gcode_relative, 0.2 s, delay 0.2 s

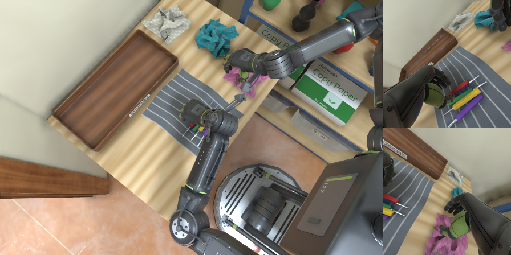R 492 -249 94, 0 0 -100, 99 -17 0, 40, tips 15 19 124, 21 74 126, 4 74 125, -12 75 122, -28 77 109. L 513 -58 53, 0 1 -100, -99 13 1, 22, tips 15 -28 125, 21 -65 125, 4 -66 125, -13 -66 122, -28 -68 109. Base. Camera 375 176 933, 14 -21 -97, -81 -59 1

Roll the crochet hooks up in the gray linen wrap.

T1 G91 G1 X0.0 Y0.0 Z0.0 A0.0 B0.0 C0.0 S40.2
T2 G91 G1 X-21.9 Y22.6 Z4.5 A-0.1 B-0.2 C-2.6 S33.2
T2 M100 (thumb) 0.0 1.3 0.0
T2 M100 (index) 0.0 -2.0 0.0
T2 M100 (middle) 0.0 -1.7 0.0
T2 M100 (ring) 0.0 -1.7 0.0
T2 M100 (little) 0.0 -1.7 0.0
